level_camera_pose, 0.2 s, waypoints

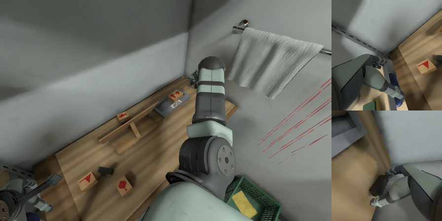R 206 568 751, 33 92 20, -53 0 85, 73, tips 13 -4 105, 20 82 106, 5 82 105, -8 34 55. L -338 409 55, 1 100 0, 86 -1 -52, 81, tips 13 10 103, 18 -89 104, 3 -89 105, -11 -90 102. Base. Head -59 49. Camera 1466, 0 75 66, 100 0 0
R551642438533592520447500585073t500500500i500500500m500500500r500500500 L415602264501600500586499448081t500500500i500500500m500500500r500500500 B500500500 E500500

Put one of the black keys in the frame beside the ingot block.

R551642438533592520447500585069t500503500i500498500m500497500 E501500
